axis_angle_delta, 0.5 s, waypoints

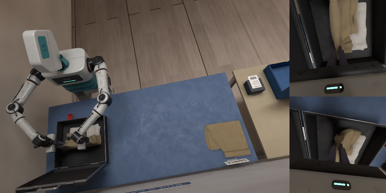R 581 -146 157, 3 14 -99, -100 -1 -3, 12. L 591 44 156, 3 -14 -99, -100 0 -3, 10. Base. Camera 841 631 1556, -38 -6 -92, 12 99 -12

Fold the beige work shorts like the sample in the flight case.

right position: 3.7 0.0 -4.3; rotation: 0.01 -1.00 -0.03 3.8; gripper: 0.7
left position: 3.7 0.0 -4.3; rotation: -0.04 -0.99 0.11 3.7; gripper: 0.5
